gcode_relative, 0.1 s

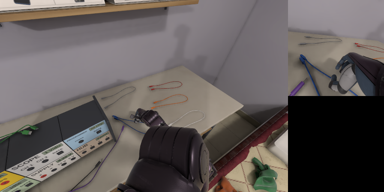R 310 -430 833, 44 17 -88, 35 -94 -1, 9, tips 15 24 90, 15 55 91, 5 37 63, -9 34 56, -18 33 50. Base. Head -65 44. Camera 84 -77 1438, 30 -65 -70, -91 -42 0

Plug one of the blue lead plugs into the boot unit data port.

G91 G1 X9.8 Y2.8 Z-6.3 A0.0 B0.0 C0.0 S9.0
